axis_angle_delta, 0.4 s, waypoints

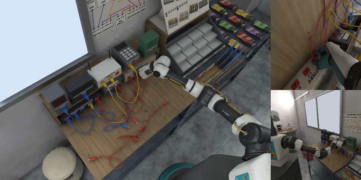R 495 -689 866, 29 -67 -69, 63 67 -39, 0, tips 15 36 124, 16 57 126, 6 45 63, -10 43 56, -22 42 51. Base. Camera 502 108 1967, 2 -51 -86, -99 -12 5

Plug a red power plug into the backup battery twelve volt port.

position: -0.1 0.2 -0.1; rotation: -0.69 -0.67 -0.29 0.4; thumb: 0.5 3.3 -1.7; index: 0.7 -3.6 -2.1; middle: 0.0 0.0 0.0; ring: 0.0 0.0 0.0; little: 0.1 0.0 0.0
base: 0.0 0.0 0.0
